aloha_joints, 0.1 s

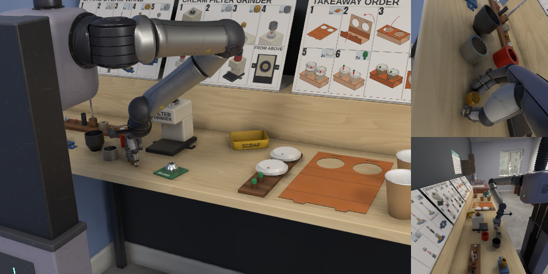R joints 88 32 40 130 3 46 -86, 302 8 12, -1 1 -100, 65 76 0, 31, tips 12 18 104, 20 62 105, 6 60 105, -8 35 50. Torso joints 828. Base. Camera -827 -889 603, 81 47 -35, 49 -87 -5
[1.542, 0.567, 0.692, 2.277, 0.051, 0.801, -1.499, 0.38, 0.012, 0.018, 0.104, 0.020, 0.062, 0.105, 0.006, 0.060, 0.105, -0.008, 0.035, 0.050, 0.828, 0.000, 0.000, 0.000]

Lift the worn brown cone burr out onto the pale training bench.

[1.542, 0.567, 0.693, 2.277, 0.051, 0.801, -1.499, 0.45, 0.012, 0.016, 0.104, 0.020, 0.065, 0.105, 0.006, 0.063, 0.105, -0.008, 0.034, 0.055, 0.828, 0.000, 0.000, 0.000]
